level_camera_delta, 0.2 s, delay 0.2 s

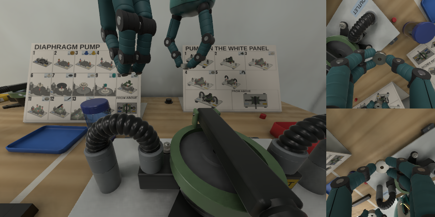R 54 7 282, -1 100 0, 82 1 -57, 17, tips 0 -17 145, 12 16 146, -12 18 146. L -57 7 179, 1 100 0, -67 1 75, 16, tips 0 17 145, 12 -17 146, -12 -15 147. Base. Head 0 25. Camera 215, 0 42 91, 100 0 0

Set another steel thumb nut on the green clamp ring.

R499500499500500500485t500507497i500494498m500494498 L499500500500500500485t500492497i500506498m500506498 B496534500 E501500
